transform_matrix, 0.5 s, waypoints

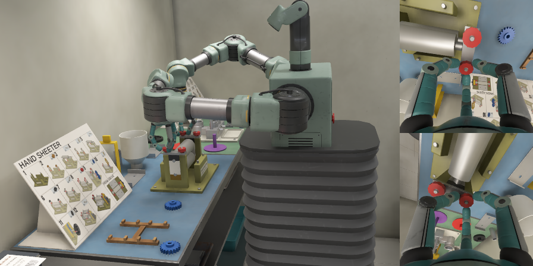R 504 -256 167, 0 0 -100, 99 -10 0, 31, tips 0 -24 147, 20 12 146, -21 12 147. L 503 -55 168, 0 0 -100, -63 78 0, 30, tips 0 22 146, 20 -11 146, -21 -12 147. Base. Camera -51 1418 669, 27 -92 -28, -96 -26 -7
right matrix: 0.105 0.994 0.000 0.504 0.994 -0.105 0.000 -0.256 0.000 0.000 -1.000 0.167; gripper: 0.031; thumb: 0.000 -0.024 0.147; index: 0.020 0.012 0.146; middle: -0.021 0.012 0.147
left matrix: -0.778 -0.628 0.002 0.503 -0.628 0.778 -0.001 -0.055 -0.001 -0.002 -1.000 0.168; gripper: 0.030; thumb: 0.000 0.022 0.146; index: 0.020 -0.011 0.146; middle: -0.021 -0.012 0.147
base: 0.000 0.000 0.000

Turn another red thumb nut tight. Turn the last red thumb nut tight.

right matrix: 0.539 0.843 -0.002 0.504 0.843 -0.539 0.001 -0.256 0.000 -0.002 -1.000 0.166; gripper: 0.010; thumb: 0.000 -0.018 0.146; index: 0.014 0.008 0.145; middle: -0.014 0.009 0.145
left matrix: -0.975 -0.221 0.000 0.503 -0.221 0.975 0.000 -0.054 0.000 0.000 -1.000 0.168; gripper: 0.009; thumb: 0.000 0.013 0.144; index: 0.010 -0.006 0.143; middle: -0.011 -0.006 0.143
